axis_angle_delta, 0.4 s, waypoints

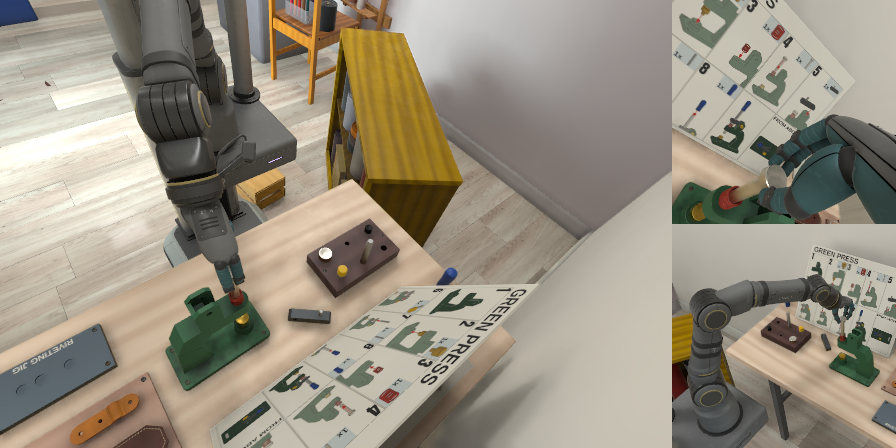R 519 -168 230, 2 0 -100, 97 -26 2, 19, tips 12 23 105, 20 54 106, 6 55 105. Base. Camera 764 -235 672, -41 44 -80, 61 78 12

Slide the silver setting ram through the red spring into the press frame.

position: -0.1 0.0 -3.7; gripper: 0.4; thumb: 0.2 1.2 -0.3; index: -0.1 -0.7 -0.2; middle: 0.0 -0.4 -0.1
base: 0.0 0.0 0.0
